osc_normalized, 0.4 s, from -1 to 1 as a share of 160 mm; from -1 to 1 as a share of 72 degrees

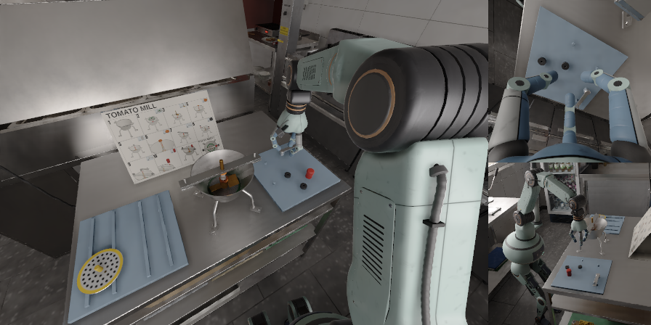R 492 -111 191, -3 1 -100, 99 12 -3, 42, tips 0 -29 147, 24 15 146, -25 15 146. Base. Camera 52 186 632, 67 -20 -71, -29 -96 0

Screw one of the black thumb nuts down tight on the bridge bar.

[0.021, -0.196, -0.512, -0.004, -0.009, -0.018, 0.42, 0.000, 0.000, 0.000, 0.000, 0.000, 0.000, 0.000, 0.000, 0.000, 0.000, 0.000, 0.000]
